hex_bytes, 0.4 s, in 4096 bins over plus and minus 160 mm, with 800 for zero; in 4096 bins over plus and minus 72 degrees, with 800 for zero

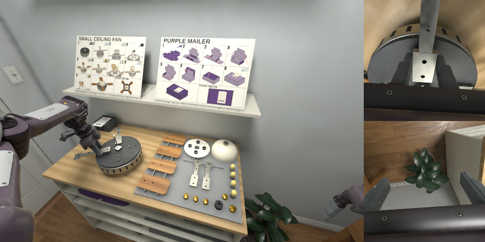R 461 438 155, 0 100 0, -95 0 32, 110. L -434 547 523, 17 98 6, -33 0 94, 35. Base. Head 19 34. Camera 1493, 0 56 83, 100 0 0

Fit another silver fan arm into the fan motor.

80080080080080080000081F80388A8007FF7F2FFF800800800800800
